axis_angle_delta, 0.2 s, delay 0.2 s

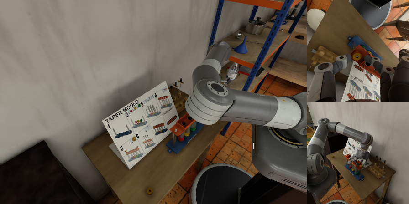R 395 -154 195, 0 15 -99, -31 94 14, 37, tips 0 -31 175, 30 118 163, 0 29 178, -30 118 163. Base. Camera 380 552 822, 30 -65 -69, -91 -41 -1

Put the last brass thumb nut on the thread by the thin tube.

position: 1.5 4.7 2.2; rotation: -0.03 -0.01 1.00 27.5; gripper: 3.8; thumb: 0.0 0.0 0.0; index: 0.0 0.5 -0.5; middle: 0.0 0.1 0.0; ring: 0.0 0.7 -0.5
base: 0.0 0.0 0.0
